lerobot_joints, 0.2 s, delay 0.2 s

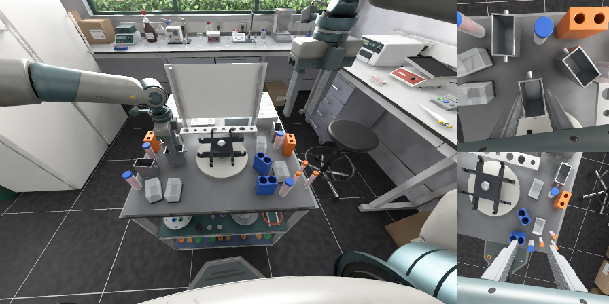R joints 125 51 -98 117 -61 98 -113, 476 -262 356, -1 0 -100, -1 -100 0, 63. L joints 107 31 -118 102 -79 68 -24, 605 157 113, 0 0 -100, 100 1 0, 44. Torso joints 727. Base. Camera 134 -11 600, 66 -9 -75, -14 -99 0
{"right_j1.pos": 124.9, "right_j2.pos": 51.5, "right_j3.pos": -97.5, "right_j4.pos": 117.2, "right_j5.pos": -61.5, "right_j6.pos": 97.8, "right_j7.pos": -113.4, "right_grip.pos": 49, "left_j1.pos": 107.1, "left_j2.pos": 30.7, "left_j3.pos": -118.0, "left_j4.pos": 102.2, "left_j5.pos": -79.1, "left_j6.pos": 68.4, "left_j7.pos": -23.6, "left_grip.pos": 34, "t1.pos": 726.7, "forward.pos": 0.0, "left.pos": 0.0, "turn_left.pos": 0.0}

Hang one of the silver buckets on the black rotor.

{"right_j1.pos": 118.8, "right_j2.pos": 49.8, "right_j3.pos": -101.0, "right_j4.pos": 104.0, "right_j5.pos": -69.7, "right_j6.pos": 96.4, "right_j7.pos": -121.8, "right_grip.pos": 49, "left_j1.pos": 114.9, "left_j2.pos": 28.8, "left_j3.pos": -113.8, "left_j4.pos": 102.4, "left_j5.pos": -70.6, "left_j6.pos": 74.7, "left_j7.pos": -24.2, "left_grip.pos": 26, "t1.pos": 726.8, "forward.pos": 0.1, "left.pos": 0.1, "turn_left.pos": 0.0}
